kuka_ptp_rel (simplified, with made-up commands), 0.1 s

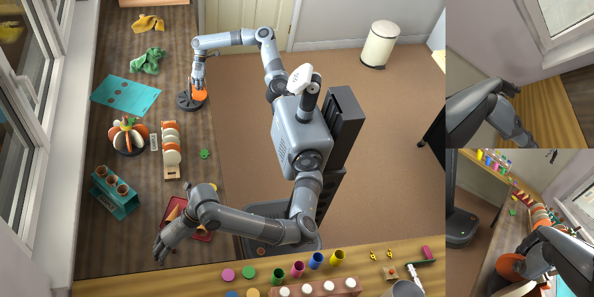R joints 91 113 -112 85 149 -75 -97, 394 -555 132, 0 2 -100, 35 94 2, 4, tips 17 36 123, 24 56 125, 6 56 124, -14 43 56. L joints 77 87 -40 70 -106 90 -156, 603 452 426, 0 0 -100, -91 -42 0, 96, tips 17 13 122, 29 -106 123, 6 -107 125, -18 -107 121. Torso joints 612. Base. Camera 566 969 1541, -12 -61 -78, -99 16 3

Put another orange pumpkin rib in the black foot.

R: PTP_REL {A1 -0.21, A2 -0.33, A3 -0.19, A4 -0.31, A5 0.28, A6 0.16, A7 -0.34}
R: GRIP(0.0)
L: PTP_REL {A1 0.07, A2 -0.11, A3 -0.04, A4 -0.05, A5 -0.09, A6 0.04, A7 0.02}
